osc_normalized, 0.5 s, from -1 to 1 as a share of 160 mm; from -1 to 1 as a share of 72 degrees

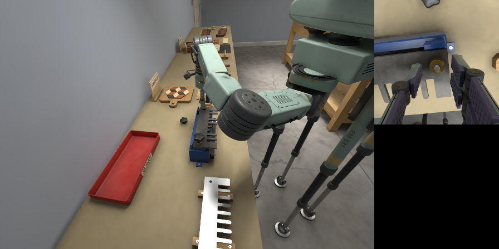R 498 -259 134, 0 1 -100, -61 -79 -1, 38. Base. Camera 776 344 565, -22 -73 -65, -93 36 -8

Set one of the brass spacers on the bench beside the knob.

[-0.003, 0.000, -0.088, 0.000, 0.000, 0.000, 0.36, 0.000, 0.000, 0.000]
